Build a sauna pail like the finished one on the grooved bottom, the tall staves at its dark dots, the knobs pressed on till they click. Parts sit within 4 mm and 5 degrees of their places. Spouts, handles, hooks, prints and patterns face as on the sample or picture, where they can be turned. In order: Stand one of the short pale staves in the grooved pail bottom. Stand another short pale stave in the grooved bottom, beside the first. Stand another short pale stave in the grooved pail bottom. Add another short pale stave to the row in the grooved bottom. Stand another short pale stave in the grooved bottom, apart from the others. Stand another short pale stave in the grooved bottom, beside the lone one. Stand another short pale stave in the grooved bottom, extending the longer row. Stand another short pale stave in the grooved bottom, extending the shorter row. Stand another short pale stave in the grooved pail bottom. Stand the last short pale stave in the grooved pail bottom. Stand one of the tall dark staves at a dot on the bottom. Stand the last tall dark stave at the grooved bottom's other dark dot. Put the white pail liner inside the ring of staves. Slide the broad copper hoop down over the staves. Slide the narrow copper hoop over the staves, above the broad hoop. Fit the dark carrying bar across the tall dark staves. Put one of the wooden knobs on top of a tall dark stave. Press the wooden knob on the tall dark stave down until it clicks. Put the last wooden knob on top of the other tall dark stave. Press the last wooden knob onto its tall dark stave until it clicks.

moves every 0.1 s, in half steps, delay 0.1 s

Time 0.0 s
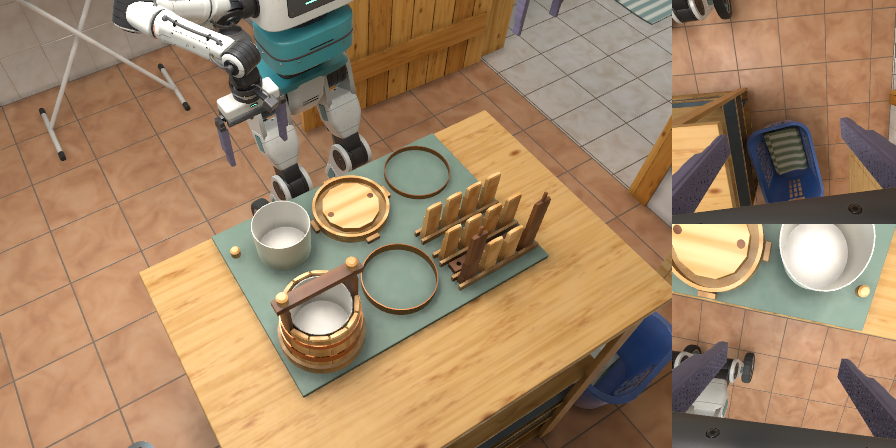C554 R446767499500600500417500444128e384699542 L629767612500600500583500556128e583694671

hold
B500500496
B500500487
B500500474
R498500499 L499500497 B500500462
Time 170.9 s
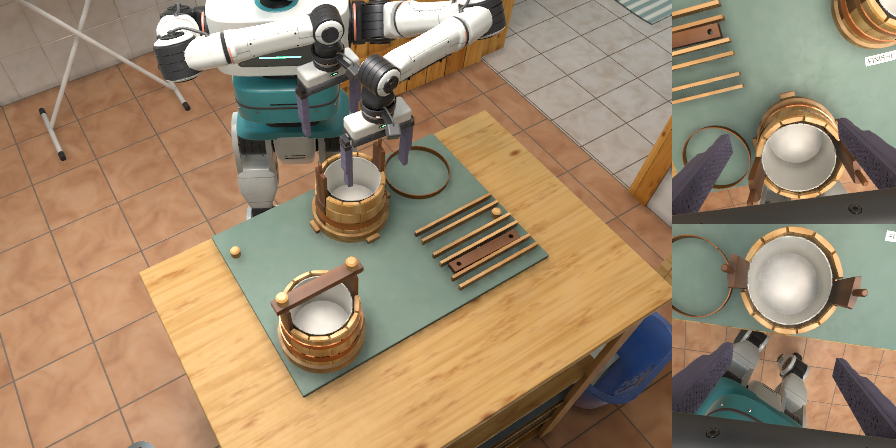C554 R489755509500600499414500449122e415697499 L513755471501600500411501454122e568693522

L492500499500492500500
hold
hold
hold
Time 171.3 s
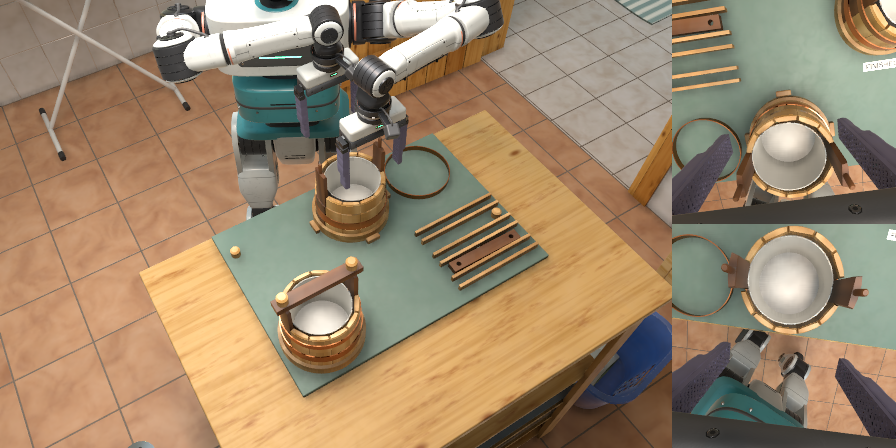C554 R489756509500600500414500449122e415698499 L511755471501600500414501449122e566692521

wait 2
R500510500500500500490 L500510500500500500490
R500524500 L500524500
R500544500 L500544500
R501562498 L500562500
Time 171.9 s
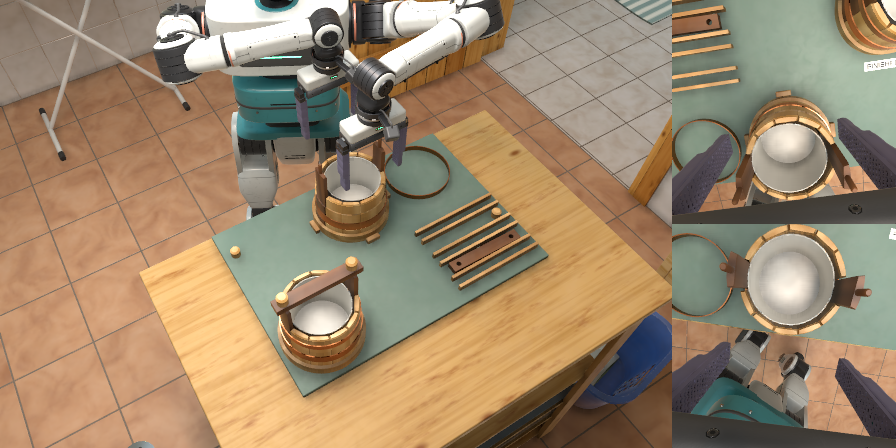C554 R489758509500600500414500449122e415699498 L511758471501600500414500450122e567693521

R500578500 L501578498
R500588500 L501588498
R500592500 L500592500
R500592500 L500592500e503530486
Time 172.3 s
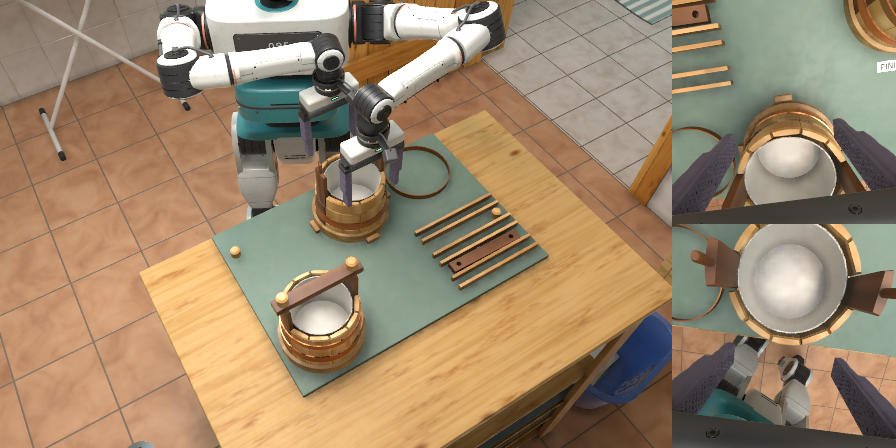C554 R489775509500600500414500449112e415707495 L511775471501600500414501450112e569699518

R500586500 L500586500e501528485
R500578500 L500578500e499528485
R500564500 L500566500e498524487
R500550500 L500552500e499518491
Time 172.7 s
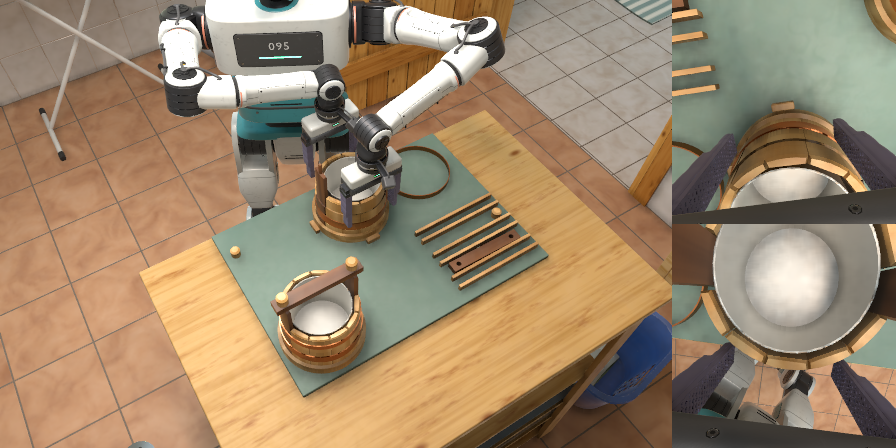C554 R489794509500600500414500449112e416716493 L511794471501600500414501449112e568706515

R500536500 L500536500
R500524500 L500524500
R502512494 L496512505
R506504489 L494502511
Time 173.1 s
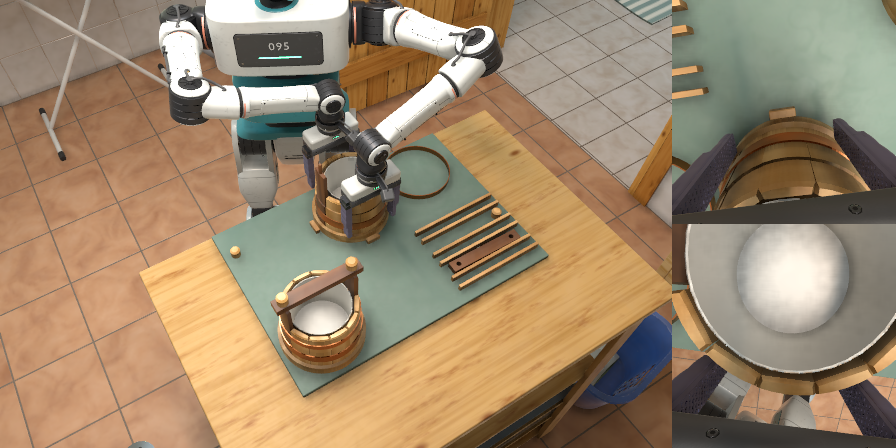C554 R489803509500600500414500449112e417721492 L511803471501600500414501450112e568709513

R509500486 L493498514
R510500484 L490500516
R511500481494500498500 L489500519505500504500
R513500475489500494500 L484500526510500508500
